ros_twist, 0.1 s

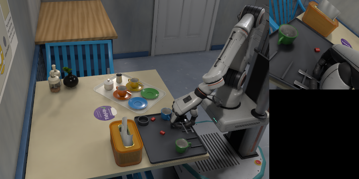R 449 211 758, -5 0 -100, 100 -7 -5, 3, tips 24 49 155, 26 84 157, 9 62 106, -14 57 94, -30 56 85. Base. Camera 951 1082 1655, -22 -79 -57, -97 25 3

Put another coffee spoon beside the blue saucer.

twist: {linear: {x: 0.000, y: 0.000, z: 0.000}, angular: {x: 0.00, y: 0.00, z: 0.00}}
gripper: {position: 0.002}
thumb: {thumb_x: -0.001, thumb_y: 0.019, thumb_z: -0.001}
index: {index_x: -0.001, index_y: -0.024, index_z: 0.006}
middle: {middle_x: 0.000, middle_y: 0.000, middle_z: 0.000}
ring: {ring_x: 0.000, ring_y: 0.000, ring_z: 0.000}
little: {little_x: 0.000, little_y: 0.000, little_z: 0.000}
cmd_vel: {linear: {x: 0.000, y: 0.000}, angular: {z: 0.00}}
